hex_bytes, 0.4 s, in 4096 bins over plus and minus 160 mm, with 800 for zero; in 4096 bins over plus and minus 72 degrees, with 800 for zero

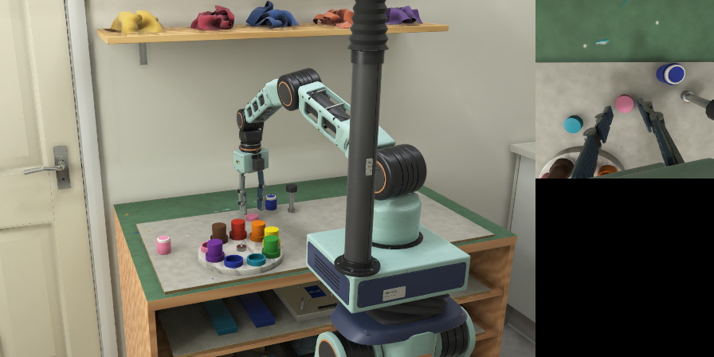R -52 691 1792, 1 100 -1, 82 0 58, 54. Base. Camera 1607, 0 32 95, 100 0 0

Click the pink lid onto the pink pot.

8008018338008008009CA800800800
